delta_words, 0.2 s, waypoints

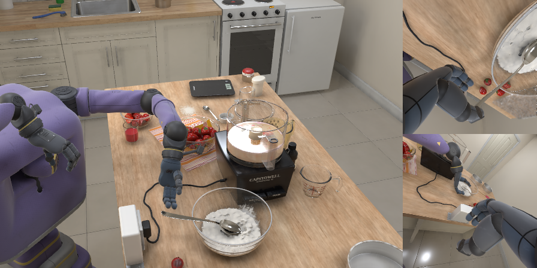R -387 687 884, 0 100 0, 96 0 -27, 44, tips 17 11 106, 26 70 106, 7 70 106. L -75 803 870, 13 16 -98, 37 -92 -10, 49, tips 17 -8 106, 26 -73 107, 7 -73 107. Camera 948, 0 55 83, 100 0 0

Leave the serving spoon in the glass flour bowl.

R right 0 close 1t500500500i500499500m500499500 L left 22 up 37 away 11 tipaway 0 open 1t500500500i500500500m500500500
